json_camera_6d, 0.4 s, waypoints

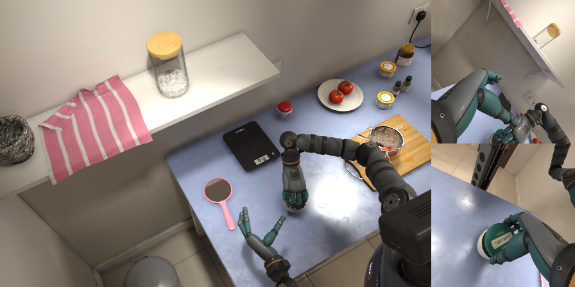R 294 179 1412, 9 55 83, 15 81 -56, 85, tips 15 -1 126, 21 98 126, 4 99 125, -12 94 121, -28 94 107. L 146 219 1186, 26 -79 55, 96 17 -21, 96, tips 15 12 123, 21 -106 124, 4 -106 125, -13 -107 122, -28 -104 102. Camera 1351, -7 -59 -81
{"right": {"position": [0.294, 0.179, 1.412], "rotation": [0.984, -0.177, 0.011, 0.153, 0.814, -0.560], "gripper": 0.085, "thumb": [0.015, -0.001, 0.126], "index": [0.021, 0.098, 0.126], "middle": [0.004, 0.099, 0.125], "ring": [-0.012, 0.094, 0.121], "little": [-0.028, 0.094, 0.107]}, "left": {"position": [0.146, 0.219, 1.186], "rotation": [-0.076, -0.586, -0.807, 0.962, 0.170, -0.214], "gripper": 0.096, "thumb": [0.015, 0.012, 0.123], "index": [0.021, -0.106, 0.124], "middle": [0.004, -0.106, 0.125], "ring": [-0.013, -0.107, 0.122], "little": [-0.028, -0.104, 0.102]}}

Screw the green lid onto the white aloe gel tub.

{"right": {"position": [0.295, 0.184, 1.420], "rotation": [0.982, -0.188, -0.006, 0.155, 0.829, -0.538], "gripper": 0.070, "thumb": [0.017, 0.049, 0.121], "index": [0.020, 0.068, 0.126], "middle": [0.004, 0.084, 0.125], "ring": [-0.012, 0.089, 0.123], "little": [-0.028, 0.095, 0.107]}, "left": {"position": [0.146, 0.219, 1.187], "rotation": [-0.076, -0.586, -0.807, 0.962, 0.171, -0.214], "gripper": 0.096, "thumb": [0.015, 0.012, 0.123], "index": [0.021, -0.106, 0.124], "middle": [0.004, -0.106, 0.125], "ring": [-0.013, -0.107, 0.122], "little": [-0.028, -0.104, 0.102]}}
